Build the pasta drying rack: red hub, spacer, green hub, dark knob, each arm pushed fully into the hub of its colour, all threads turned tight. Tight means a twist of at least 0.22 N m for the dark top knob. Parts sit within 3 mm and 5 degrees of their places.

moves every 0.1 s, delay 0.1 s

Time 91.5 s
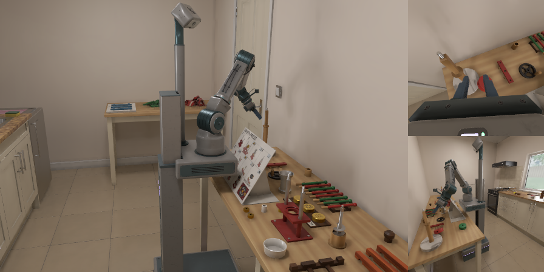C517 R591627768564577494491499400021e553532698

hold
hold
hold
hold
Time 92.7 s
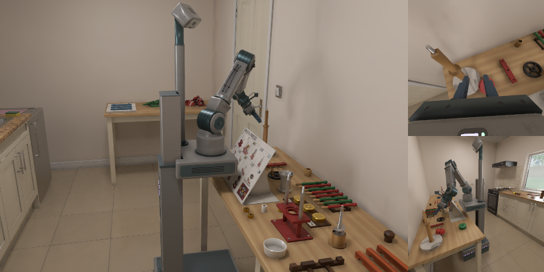C517 R590637765567575502494507400042e553533699

R492564482512494494540e512522519
R491564481512494494526e518532524
R492563481511494494500e522541527
R492559483511494495500
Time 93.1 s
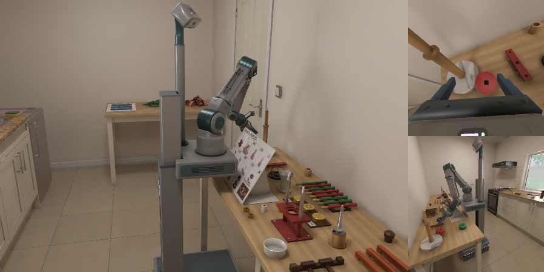C517 R587659758571568517503521402097e558541705

R493547487509494496500
R495533491507496497500
R497516495
hold
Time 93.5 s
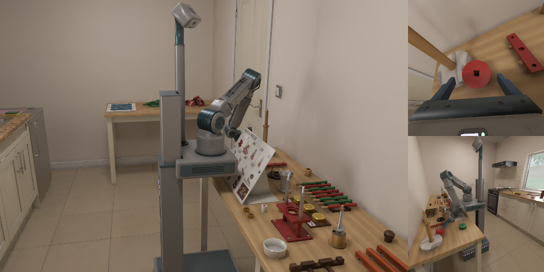C517 R584678753574561529511532406097e566560715

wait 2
R501500500
hold
R501501500
hold
